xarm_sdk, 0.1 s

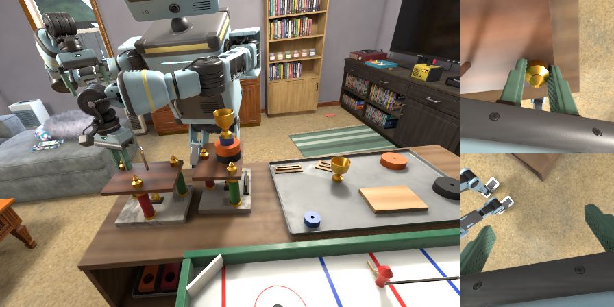R 361 -266 1140, 12 23 -97, 88 -47 0, 110. L 556 -64 949, 0 0 -100, -16 -99 0, 27. Base. Camera 1020 423 1301, -82 -25 -52, -23 97 -10
right.set_servo_cartesian([361.4, -266.2, 1139.8, 179.8, -14.9, 62.1])
right.set_gripper_position(850)
left.set_servo_cartesian([556.1, -64.0, 949.3, -180.0, 0.2, -9.0])
left.set_gripper_position(206)
base.move(0.0, 0.0, 0.0)

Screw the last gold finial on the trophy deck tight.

right.set_servo_cartesian([361.6, -266.2, 1139.9, 179.8, -14.9, 62.1])
left.set_servo_cartesian([556.2, -63.8, 949.2, -180.0, 0.2, -21.0])
left.set_gripper_position(188)
